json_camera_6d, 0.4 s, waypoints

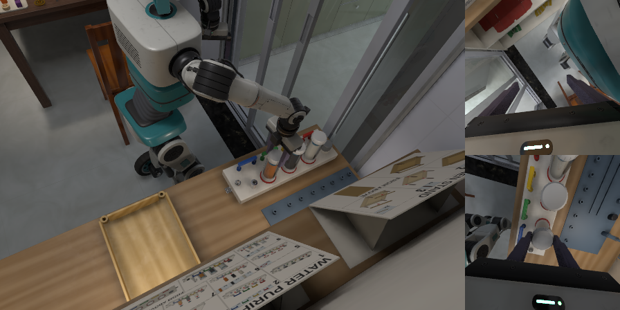R 154 6 1166, -9 52 85, 57 73 -39, 57. L -96 -389 1333, -8 52 85, -99 2 -11, 128. Base. Camera 1164, 9 -52 -85
{"right": {"position": [0.154, 0.006, 1.166], "rotation": [0.818, -0.448, 0.361, 0.568, 0.726, -0.387], "gripper": 0.057}, "left": {"position": [-0.096, -0.389, 1.333], "rotation": [0.076, 0.853, -0.517, -0.994, 0.021, -0.111], "gripper": 0.128}, "base": [0.000, 0.000, 0.000]}

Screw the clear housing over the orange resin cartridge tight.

{"right": {"position": [0.154, 0.006, 1.165], "rotation": [0.798, -0.473, 0.374, 0.596, 0.710, -0.375], "gripper": 0.068}, "left": {"position": [-0.096, -0.389, 1.333], "rotation": [0.068, 0.853, -0.518, -0.994, 0.014, -0.107], "gripper": 0.128}, "base": [-0.001, 0.000, 0.000]}
